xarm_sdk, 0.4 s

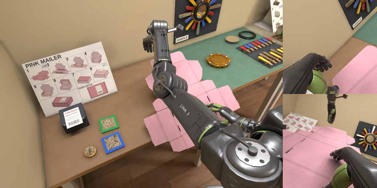R 389 -60 3, 55 43 -72, 79 1 61, 96, tips 16 -8 123, 21 106 124, 4 106 125, -12 107 122, -28 104 102. L 733 63 239, 5 -1 -100, -98 19 -5, 53, tips 15 -13 124, 21 -81 125, 4 -81 125, -12 -82 122, -27 -84 109. Base. Camera -31 450 786, 67 -25 -70, -42 -91 -8
right.set_servo_cartesian([388.9, -59.8, 3.3, 139.5, -19.5, 106.4])
right.set_gripper_position(850)
right.move_thumb(15.7, -8.2, 123.0)
right.move_index(21.0, 105.7, 124.2)
right.move_middle(3.8, 106.5, 125.1)
right.move_ring(-12.4, 107.1, 121.5)
right.move_little(-28.1, 104.4, 102.2)
left.set_servo_cartesian([733.5, 62.7, 239.0, -176.9, 0.3, -100.8])
left.set_gripper_position(471)
left.move_thumb(15.2, -12.9, 124.2)
left.move_index(21.1, -80.9, 125.3)
left.move_middle(4.1, -81.3, 125.5)
left.move_ring(-12.4, -82.2, 121.7)
left.move_little(-27.3, -84.1, 109.3)
base.move(0.0, 0.0, 0.0)

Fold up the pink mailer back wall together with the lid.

right.set_servo_cartesian([389.4, -59.9, 3.1, 139.4, -19.5, 106.5])
right.move_thumb(15.2, -7.0, 123.5)
right.move_index(21.1, 105.6, 124.2)
right.move_middle(3.7, 106.5, 125.0)
right.move_ring(-12.6, 106.7, 121.6)
left.set_servo_cartesian([730.2, 61.6, 179.4, -177.8, 0.1, -100.8])
left.set_gripper_position(474)
left.move_thumb(15.3, -12.6, 124.2)
left.move_index(21.0, -80.9, 125.3)
left.move_middle(4.0, -81.1, 125.5)
left.move_ring(-12.5, -82.9, 121.7)
base.move(0.0, 0.1, 0.0)
